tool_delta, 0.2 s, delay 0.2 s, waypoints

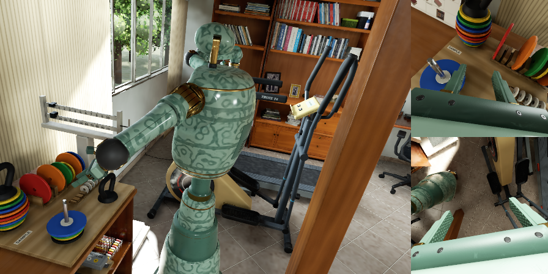R 214 388 1714, 0 100 0, 37 0 93, 110. L -438 656 899, -78 60 -16, -16 5 99, 51. Base. Camera 853, 5 41 91, 99 -12 0

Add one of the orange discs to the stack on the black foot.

R500500500500500500500 L533555516491489507500 B500501500
